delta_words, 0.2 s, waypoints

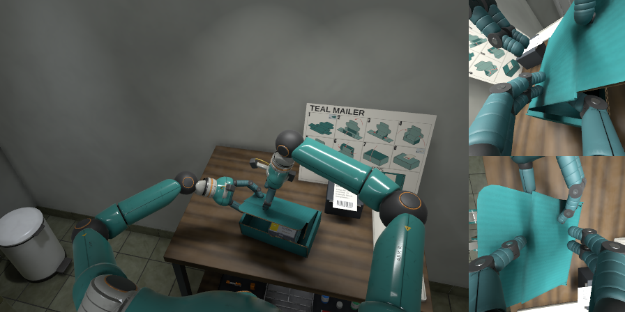R 58 800 739, -21 97 15, 27 -9 96, 60, tips 0 -39 145, 12 38 147, -12 38 146. L 26 854 777, 91 41 6, -21 56 -80, 10, tips 0 16 146, 12 -10 146, -12 -12 147. Base. Camera 1791, -4 65 76, 100 6 0

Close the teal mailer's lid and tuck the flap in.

R right 3 down 17 away 6 tipaway 0 open 3t500498500i500500500m500500500 L up 2 tipaway 0 close 10t500490496i500502499m500504499 B500500500
